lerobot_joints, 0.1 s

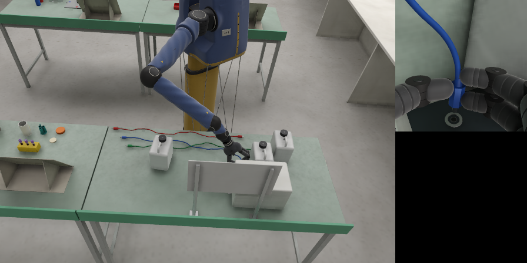R joints 79 65 -109 100 -27 -4 65, 815 -391 82, 45 37 -81, 44 70 57, 6, tips 0 -20 159, 15 8 160, -15 11 161. Torso joints 931. Base. Camera 1557 -1356 1577, -54 43 -73, 58 81 5
{"j1.pos": 79.3, "j2.pos": 64.9, "j3.pos": -108.7, "j4.pos": 99.9, "j5.pos": -26.8, "j6.pos": -4.2, "j7.pos": 64.6, "grip.pos": 4, "thumb_x.pos": 0.0, "thumb_y.pos": -19.8, "thumb_z.pos": 158.6, "index_x.pos": 15.2, "index_y.pos": 7.7, "index_z.pos": 160.5, "middle_x.pos": -15.2, "middle_y.pos": 10.7, "middle_z.pos": 161.4, "t1.pos": 931.5, "forward.pos": 0.0, "left.pos": 0.0, "turn_left.pos": 0.0}

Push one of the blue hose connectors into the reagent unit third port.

{"j1.pos": 79.6, "j2.pos": 63.8, "j3.pos": -110.3, "j4.pos": 98.5, "j5.pos": -24.9, "j6.pos": -4.0, "j7.pos": 64.4, "grip.pos": 0, "thumb_x.pos": 0.0, "thumb_y.pos": 1.0, "thumb_z.pos": 146.4, "index_x.pos": 15.2, "index_y.pos": -10.0, "index_z.pos": 149.5, "middle_x.pos": -15.2, "middle_y.pos": -8.3, "middle_z.pos": 150.1, "t1.pos": 931.3, "forward.pos": 0.0, "left.pos": 0.0, "turn_left.pos": 0.0}
